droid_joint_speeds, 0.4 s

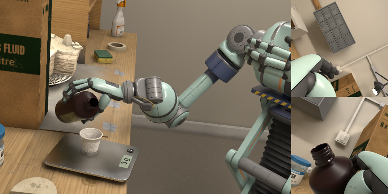R joints 25 23 -14 113 -32 -75 54, 640 -366 100, 62 -36 -70, 50 -50 70, 62, tips 16 7 124, 21 82 125, 4 85 125, -13 85 121. L joints 52 39 -20 123 85 -43 96, 476 61 397, -20 -97 17, -98 20 4, 96, tips 15 12 123, 21 -106 124, 4 -106 125, -13 -107 122. Torso joints 341. Camera 1258 432 589, -69 -61 -39, -70 70 13

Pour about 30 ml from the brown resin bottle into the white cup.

[-0.01, 0.00, 0.00, 0.00, 0.00, 0.00, 0.00, 0.51, 0.000, 0.000, 0.000, 0.000, 0.000, 0.000, 0.000, 0.000, 0.000, 0.000, 0.000, 0.000, 0.00, 0.00, 0.00, 0.00, 0.00, 0.00, 0.00, 0.00, 0.000, 0.000, 0.000, 0.000, 0.000, 0.000, 0.000, 0.000, 0.000, 0.000, 0.000, 0.000, 0.000]
